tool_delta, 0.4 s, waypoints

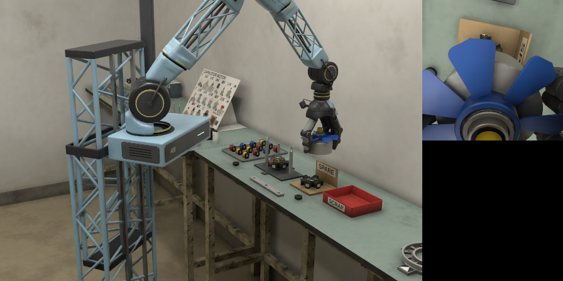R 405 617 1937, 1 100 1, 82 -1 58, 107, tips 0 -63 176, 30 45 178, 0 67 177, -30 46 178. Base. Camera 793, 0 30 96, 100 1 0

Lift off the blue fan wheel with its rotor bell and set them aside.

R348498499500499507485t500527498i500485497m500490501r500483497 B500500500
